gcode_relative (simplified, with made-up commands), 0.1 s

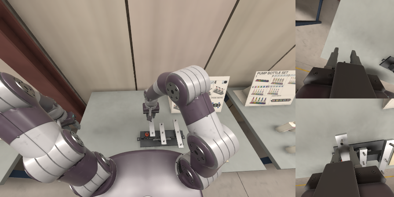R 376 -39 152, 1 0 -100, 3 -100 0, 29. L 297 414 189, -1 0 -100, 30 -96 0, 40. Base. Camera 18 -2 785, 63 -3 -78, -5 -100 0

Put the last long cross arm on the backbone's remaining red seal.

T1 G91 G1 X-16.1 Y7.6 Z-0.5 A-0.1 B-0.2 C-0.4 S20.5
